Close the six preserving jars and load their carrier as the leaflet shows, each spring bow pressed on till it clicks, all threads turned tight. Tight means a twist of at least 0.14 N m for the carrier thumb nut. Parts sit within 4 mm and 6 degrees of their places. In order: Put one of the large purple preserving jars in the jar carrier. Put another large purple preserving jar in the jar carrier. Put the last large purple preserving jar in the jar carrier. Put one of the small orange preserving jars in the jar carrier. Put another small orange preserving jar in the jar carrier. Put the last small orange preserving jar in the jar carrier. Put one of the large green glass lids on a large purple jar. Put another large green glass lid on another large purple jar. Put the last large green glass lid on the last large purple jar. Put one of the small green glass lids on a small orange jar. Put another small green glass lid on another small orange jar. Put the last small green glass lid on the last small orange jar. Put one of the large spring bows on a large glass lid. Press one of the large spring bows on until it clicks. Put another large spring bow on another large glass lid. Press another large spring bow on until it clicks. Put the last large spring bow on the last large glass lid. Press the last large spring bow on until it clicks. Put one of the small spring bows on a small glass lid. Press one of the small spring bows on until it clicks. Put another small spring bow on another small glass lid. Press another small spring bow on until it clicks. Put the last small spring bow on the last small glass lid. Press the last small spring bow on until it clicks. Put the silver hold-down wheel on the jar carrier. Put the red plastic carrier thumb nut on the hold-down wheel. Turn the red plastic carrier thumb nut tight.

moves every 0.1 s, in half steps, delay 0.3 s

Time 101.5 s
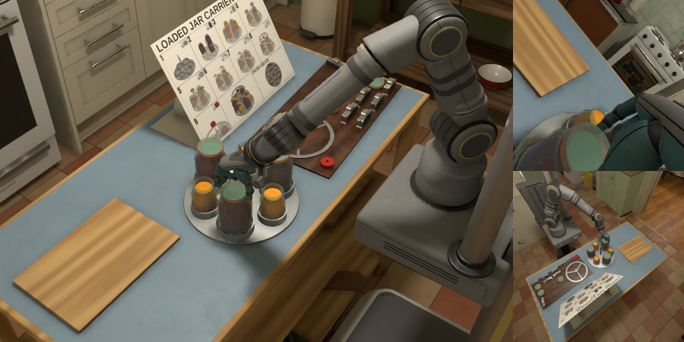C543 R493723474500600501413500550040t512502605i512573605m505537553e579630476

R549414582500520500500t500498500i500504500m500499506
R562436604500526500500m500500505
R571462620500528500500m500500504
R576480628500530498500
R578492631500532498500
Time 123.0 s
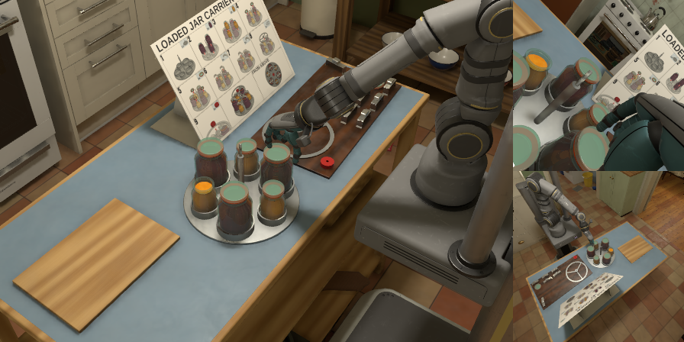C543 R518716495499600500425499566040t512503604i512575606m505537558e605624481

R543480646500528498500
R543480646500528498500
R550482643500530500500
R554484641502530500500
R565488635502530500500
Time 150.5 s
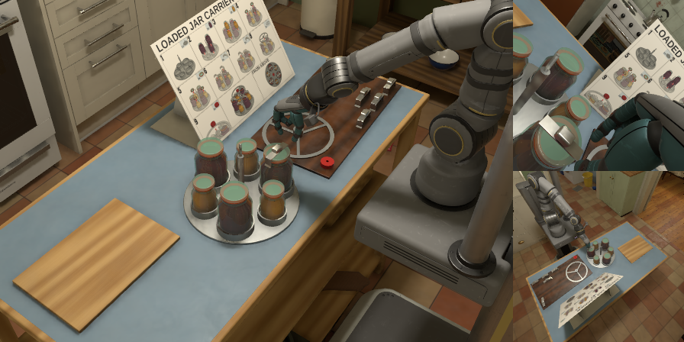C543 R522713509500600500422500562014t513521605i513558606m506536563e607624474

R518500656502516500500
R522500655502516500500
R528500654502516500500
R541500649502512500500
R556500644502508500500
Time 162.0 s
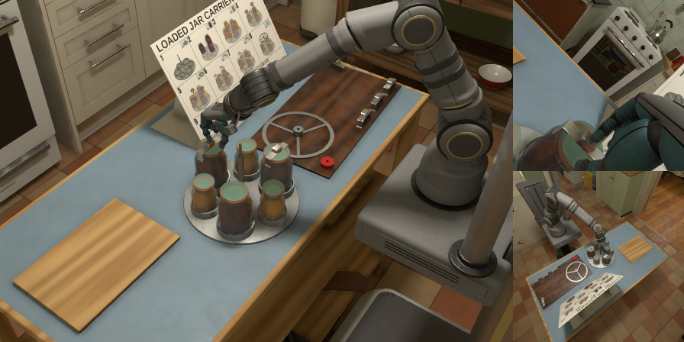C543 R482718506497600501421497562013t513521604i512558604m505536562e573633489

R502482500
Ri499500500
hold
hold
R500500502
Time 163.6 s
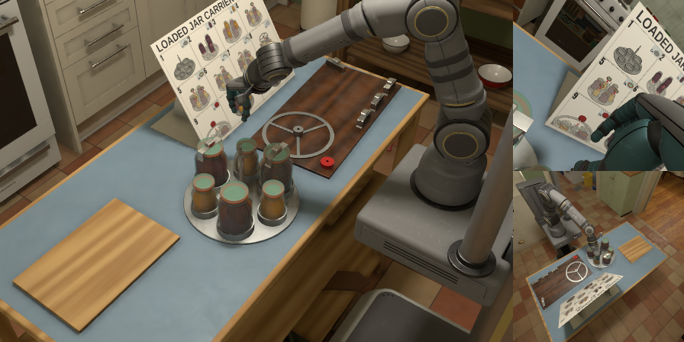C543 R496713527499600500443500582014t513520605i513558606m505536562e581629491

R588520630500554500500
R588516630502554500500
R588510630502554500500
R588506630502552498500
R588500630500552500500
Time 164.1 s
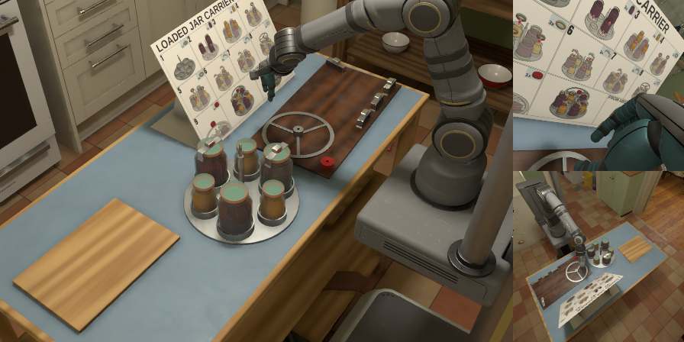C543 R513717552500600499475501597014t513520605i513558606m505536562e581630495

R588496630500552500500
R588490630500554500500
R588486630500554500500e491534563
R588482628500552498500
R588486628500552500500
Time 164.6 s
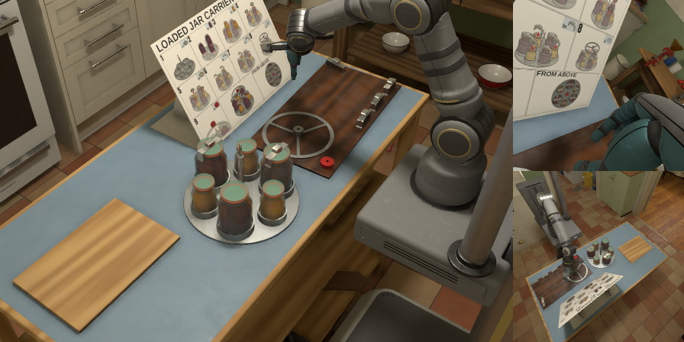C543 R528719575500600500508500600014t513520605i513558606m505536562e578633503

R586494628502552500500
R583516625502550500500
R578544617502548498500
R572574603500542498500
R558598585500534500500
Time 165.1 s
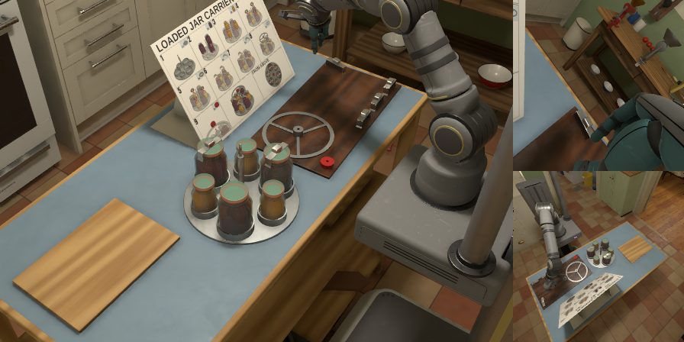C543 R547716603500600499546501589014t513520605i513558606m505536562e576642516

R545602565502526500500
R533592547502520500500
R522566531
R512538516
R505516507
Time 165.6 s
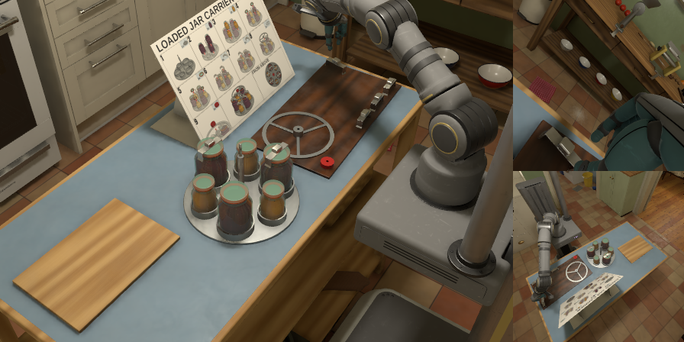C543 R560729623500600499568501573014t513520605i513558606m505536562e574661533

hold
hold
hold
hold
hold
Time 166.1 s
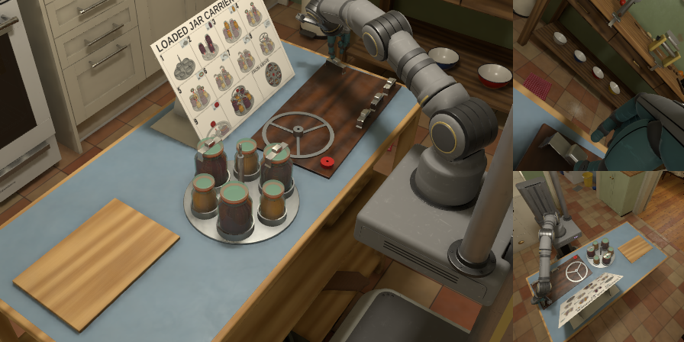C543 R563738627500600500572500569014t513520605i513558606m505536562e574670537

hold
R498498500
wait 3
R500510498500502500500
R500522498
R500528498
R500526500
R500516500
hold
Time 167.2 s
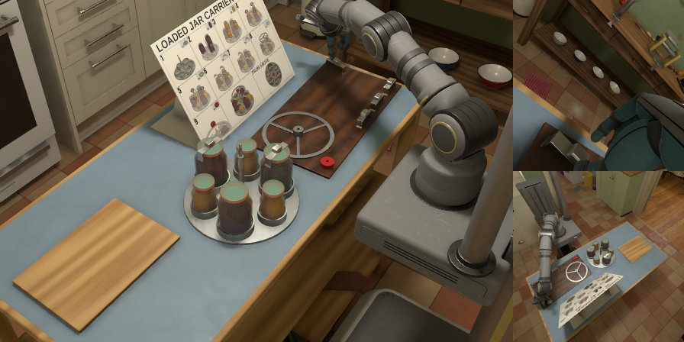C543 R563739627500600500573500569014t513520605i513558606m505536562e574670537

R500504500
hold
hold
hold
Rt500505500i500494500
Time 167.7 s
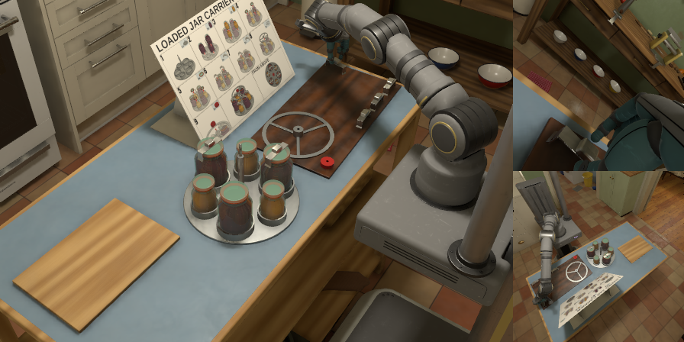C543 R563742627500600500573500569014t513520605i513558606m505536562e574672537

hold
Rt500505500i500493500
Rt500505500i501493500
Rt500504500i501493500
Rt500502500i501496499
Rt500507498i501492497m500500499
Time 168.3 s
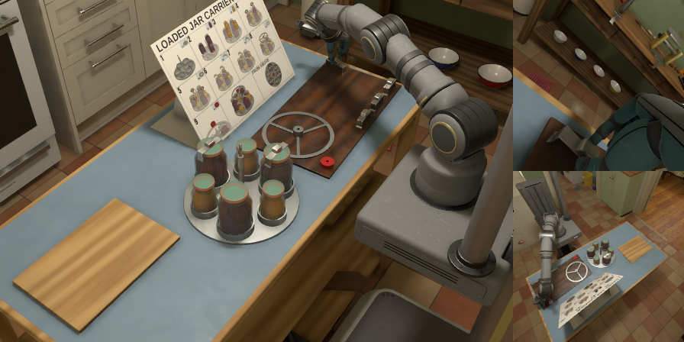C543 R563743627500600500573500569007t513524605i513553606m505536562e574672537

Rt501512496i502487495m500500497
R500490500t501515495i502486494
R500474500t502516495i503485495m500500497
R497448493500498500500m500500497
R493420481500494500500
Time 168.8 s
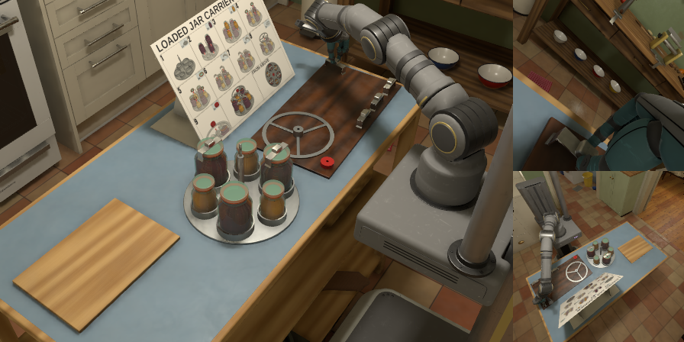C543 R563743627500600500573500569005t513525605i513550606m505536562e574672537

R485394465500490500500t502515495i501485494m500500497
R481378453500486500500
R475374436500480500500
R471380421500476500500m500500498e524384421
R468396400500470500500
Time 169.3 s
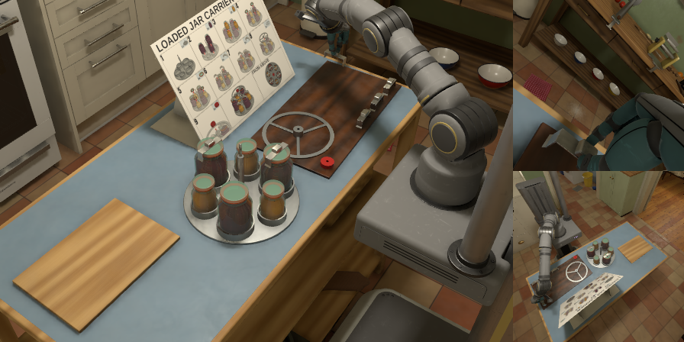C543 R562732625500600500571500570004t512526604i515549606m505536557e574664534

R467420382498464500500
R469446368498460500500m500501499
R468470358498458500500
R469486352498458500500
R469496350498458500500
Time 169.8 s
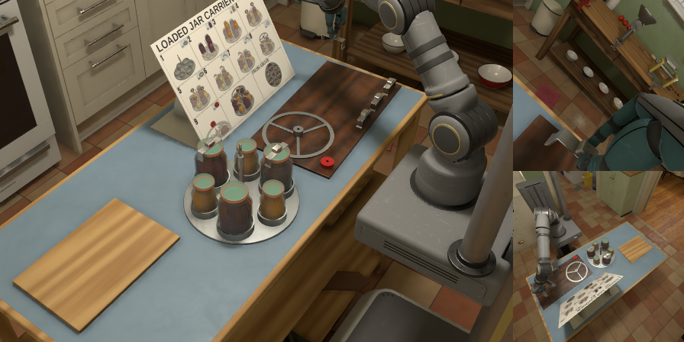C543 R556710609500600501558499581004t513526604i513549606m505536554e578642518

R469500350498456500500
R469502352500456500500
R469502352500456500500
R469500352500458500500
R467500352498458500500
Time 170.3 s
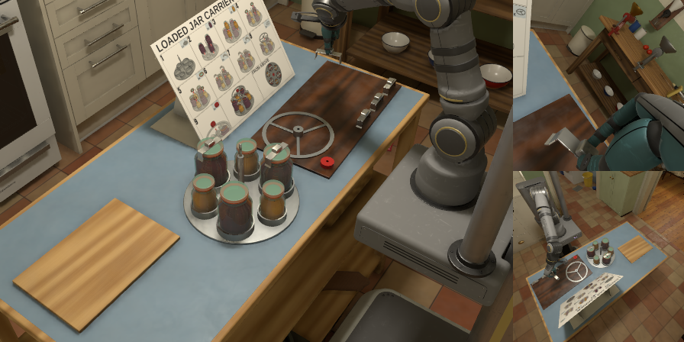C543 R550706580500600500533500594004t513526604i513549606m505537553e589628498

R463500353498456500500
R454500356498456500500
R446500361498456500500
R435500365498456498500
R424500370498456498500
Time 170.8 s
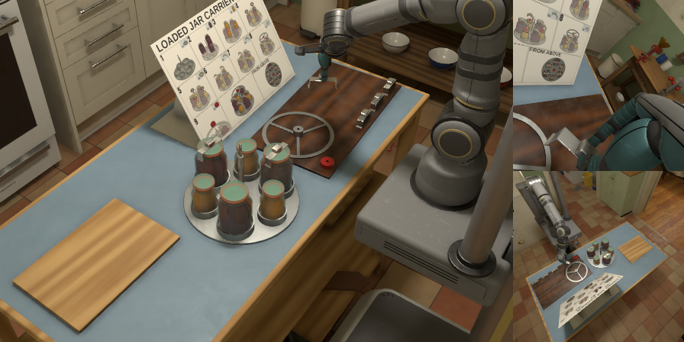C543 R544706551499600501504499600004t513526604i513549606m505537553e603624485

R418500373498456500500
R411500376498456500500
R408500379498456500500
R406500381498456500500
R406500381498456500500
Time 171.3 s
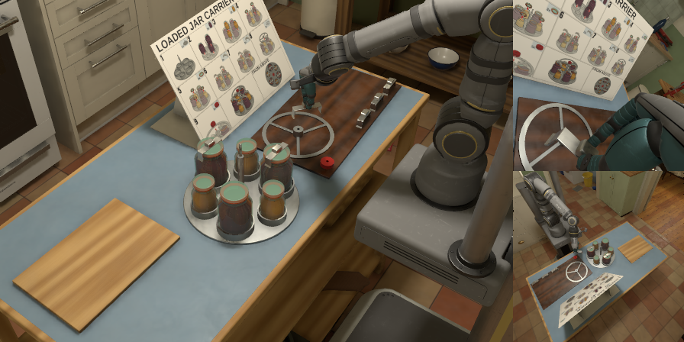C543 R532706524500600501474499597004t513526604i513549606m505537553e608624481

R408500381500456502500
R408500379500456502500
R408500381500456502500
R410502382498458502500t503514495m500500499
R414506386498460500500
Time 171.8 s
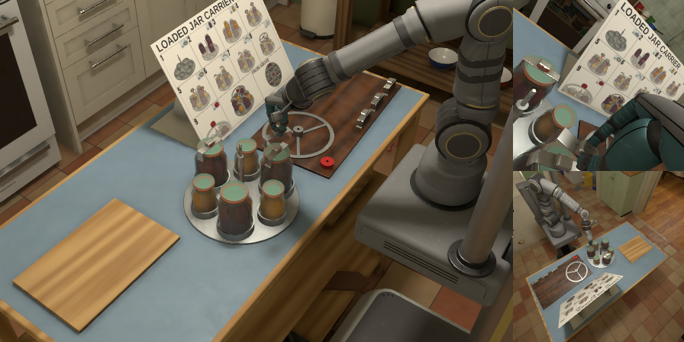C543 R514706501500600501447500585004t513526604i513549606m505537553e600624482

R429518405498466500500
R451536434500476500500
R473540464500486502500
hold
R498514498
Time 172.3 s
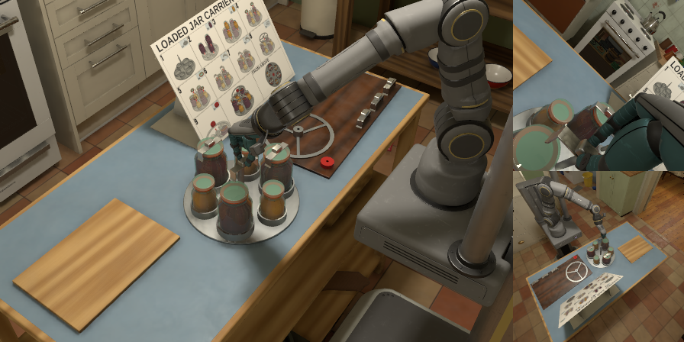C543 R497707478500600500426500567004t514526604i513549606m505537553e586627482

hold
hold
hold
hold
hold
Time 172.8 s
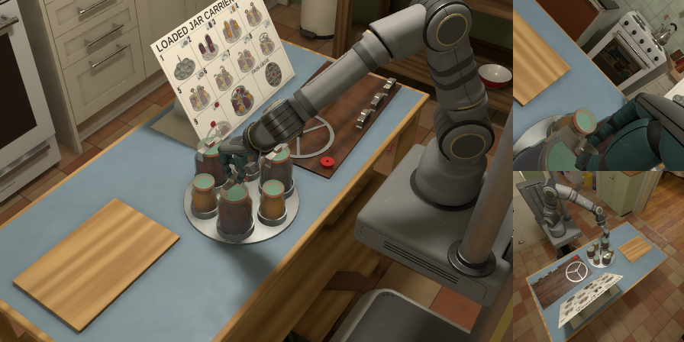C543 R493713473500600501422499562004t514526604i513549606m505537553e581629481

hold
R499498504
Rt500514496
hold
hold
R502500502
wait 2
R499504504500498500500
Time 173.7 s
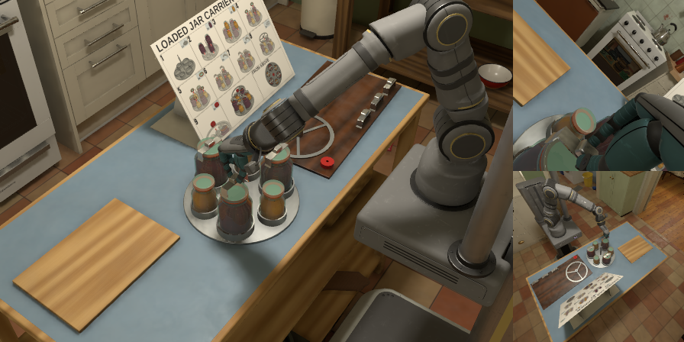C543 R493713473499600500422499562005t513526604i513549606m505537553e581628481

R497510504
R499520504498498498500
R499528504
R500532502
R500532502500500500500
R500524502
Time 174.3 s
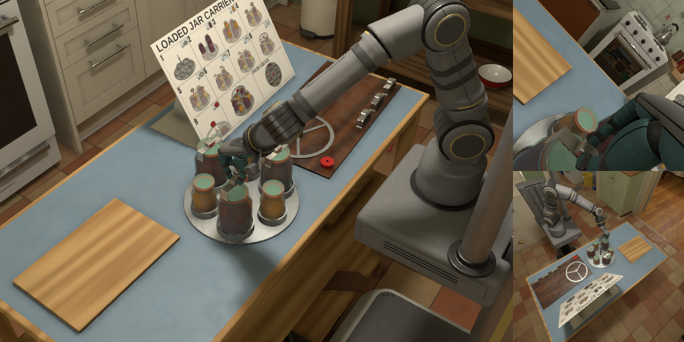C543 R493715473500600500421500562005t513526604i513549606m505537553e581629481

hold
hold
R502500502
hold
hold
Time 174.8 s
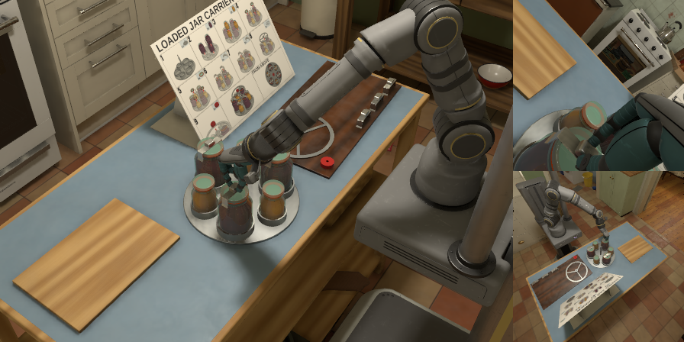C543 R493720473500600500421500562005t513526605i513549606m505537553e578630481

R502500502500498500500t500508498i501493498
Rt500499500i500499500
Ri500501500
R502498502500500500500t500498500i500501500
R502490502t500498500i500502500
R504480499t500497500i500502500
